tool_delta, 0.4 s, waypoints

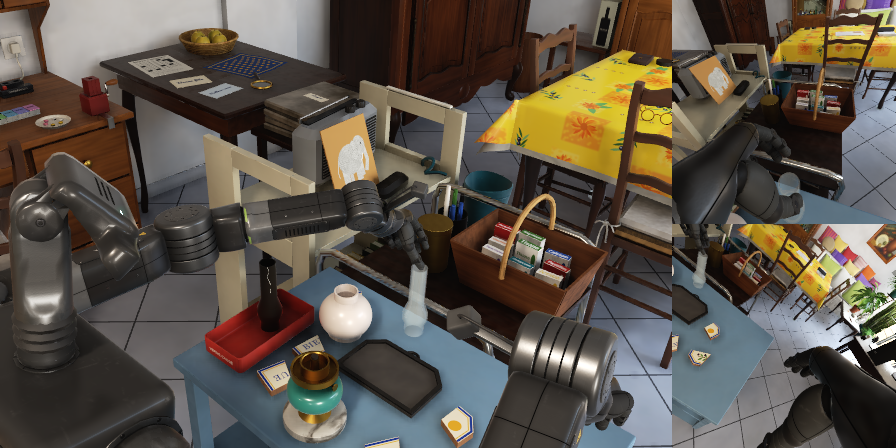R 244 558 484, 0 100 0, 65 0 76, 96, tips 15 -12 123, 21 106 124, 4 106 125, -13 107 122, -28 104 102. L 179 722 1091, 51 86 -7, -13 0 -99, 48, tips 14 -15 124, 24 -79 125, 6 -78 125, -10 -40 66, -21 -39 60. Base. Camera 919, 1 51 86, 100 -2 0

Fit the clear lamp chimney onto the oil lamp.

R500500500500500500500 L475501540499499500497t501497500i500503500m500502500r500500500l500500500 B500500500
